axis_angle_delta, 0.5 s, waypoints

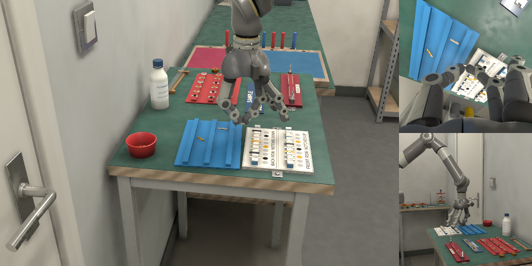R 482 -305 66, 1 0 -100, -97 -24 -1, 1, tips 0 -14 176, 30 105 172, 0 10 178, -30 101 173. Base. Camera 636 616 536, -4 -87 -49, -100 5 -1

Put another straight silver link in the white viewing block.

position: -4.6 -2.0 -0.9; rotation: 0.00 0.02 -1.00 13.2; gripper: 0.0; thumb: 0.0 0.4 -0.2; index: 0.0 0.6 -0.5; middle: 0.0 -0.7 -0.3; ring: 0.0 0.0 0.0
base: 0.0 0.0 0.0
